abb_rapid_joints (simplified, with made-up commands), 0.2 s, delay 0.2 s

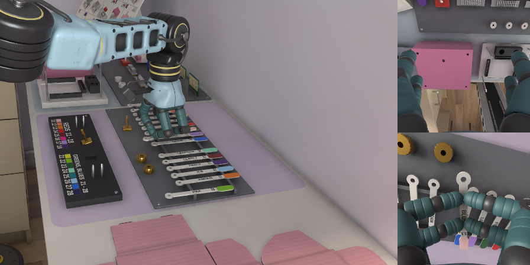R joints 60 50 -69 88 71 -86 -67, 513 -280 810, 1 0 -100, -21 98 0, 0, tips 19 -8 108, 19 8 109, -19 8 109, -19 -8 109. L joints 106 51 -95 94 -80 97 -47, 498 246 1023, 0 0 -100, 0 -100 0, 112, tips 19 66 131, 19 -66 131, -19 -66 131, -19 66 131. Torso joints 664. Base. Camera 243 -1046 1216, 38 82 -43, 92 -38 8
T_ROB_R: MoveAbsJ [59.7,50.3,-69.1,87.8,70.7,-85.5,-67.4], v10, fine, tool0;
T_ROB_R: g_MoveTo 0.0;
T_ROB_R: Set_thumb [18.6,-7.8,108.5];
T_ROB_R: Set_index [18.6,8.0,108.5];
T_ROB_R: Set_middle [-18.6,7.8,108.9];
T_ROB_R: Set_ring [-18.6,-7.9,108.8];
T_ROB_L: MoveAbsJ [105.8,51.3,-94.5,94.3,-79.5,97.0,-46.8], v10, fine, tool0;
T_ROB_L: g_MoveTo 111.7;
T_ROB_L: Set_thumb [18.6,66.1,131.0];
T_ROB_L: Set_index [18.6,-66.1,131.0];
T_ROB_L: Set_middle [-18.6,-66.1,131.0];
T_ROB_L: Set_ring [-18.6,66.1,131.0];
Set_torso [663.8];
Set_base [0.0,0.0,0.0];

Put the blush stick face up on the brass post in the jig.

T_ROB_R: MoveAbsJ [57.7,57.0,-73.7,115.9,69.3,-87.3,-100.0], v600, fine, tool0;
T_ROB_R: g_MoveTo 0.2;
T_ROB_R: Set_thumb [18.6,-4.9,106.7];
T_ROB_R: Set_index [18.6,4.8,106.1];
T_ROB_R: Set_middle [-18.6,2.9,105.5];
T_ROB_R: Set_ring [-18.6,-2.8,105.4];
T_ROB_L: MoveAbsJ [105.8,51.3,-94.5,94.2,-79.6,97.0,-46.8], v10, fine, tool0;
Set_base [0.0,-0.1,0.0];
